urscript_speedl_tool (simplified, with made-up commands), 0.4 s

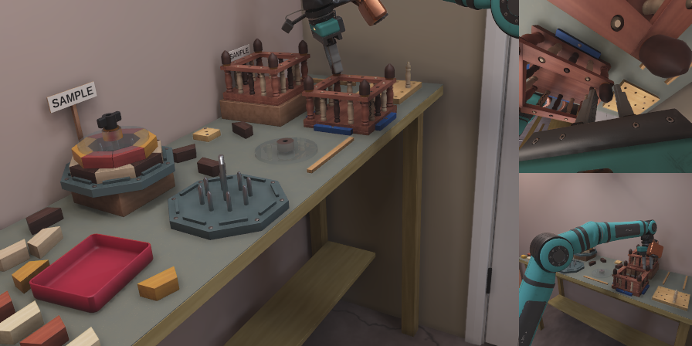R 158 352 1406, 24 97 4, -16 0 99, 30. Camera 1324, -4 41 91, 100 9 0

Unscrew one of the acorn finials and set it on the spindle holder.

speedl(in_tool([0.000, 0.000, -0.001, -0.31, 0.00, -1.24]), a=5)
rq_move(248)
